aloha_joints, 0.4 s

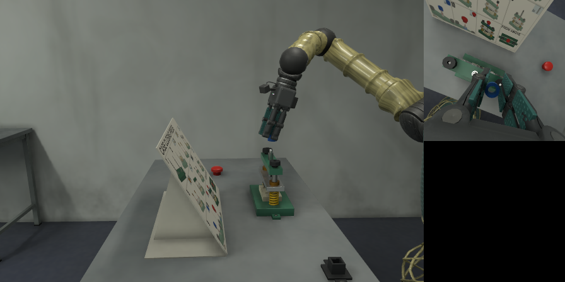R joints 149 53 46 128 104 70 64, 612 -236 222, 32 -1 -95, -2 -100 1, 27. Torso joints 457. Camera 946 785 439, -14 -96 -22, -99 15 -2
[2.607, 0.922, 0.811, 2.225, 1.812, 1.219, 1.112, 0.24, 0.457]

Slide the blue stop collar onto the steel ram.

[2.581, 0.849, 0.854, 2.239, 1.846, 1.174, 1.128, 0.10, 0.456]
